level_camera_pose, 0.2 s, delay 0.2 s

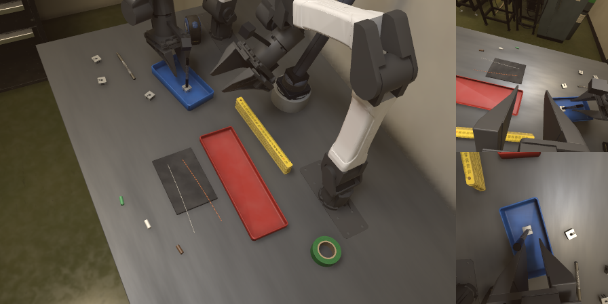R -45 797 768, 15 96 -25, -82 -2 -57, 26. L 50 679 635, -68 62 -38, -48 1 87, 50. Camera 858, 8 83 55, 100 -10 0
R489699442515596475418498443026 L513670409432562462452501587050

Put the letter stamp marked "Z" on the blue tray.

R480688449511595472409498458026
